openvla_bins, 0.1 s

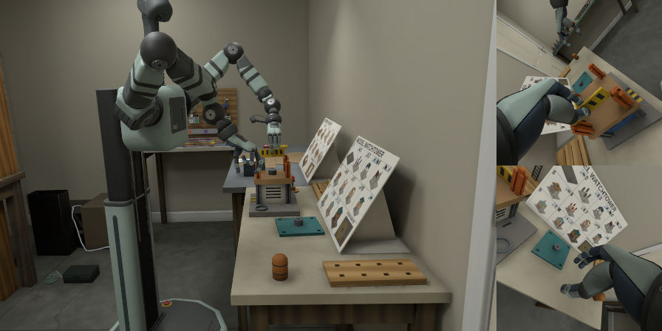R -3 13 1166, 3 97 23, 98 2 -21, 44, tips 13 11 105, 20 68 106, 5 68 105, -8 34 56. L 94 -57 1474, 2 99 13, -4 -13 99, 0, tips 13 -33 104, 14 -46 105, 6 -37 59, -8 -34 52. Base. Camera 1267, -4 -98 -22

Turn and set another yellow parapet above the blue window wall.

128 128 128 128 128 128 142 128 128 128 128 128 128 128 128 128 128 128 128 128 130 129 128 128 128 0 128 128 128 128 128 128 128 128 128 128 128 128 128 128 128
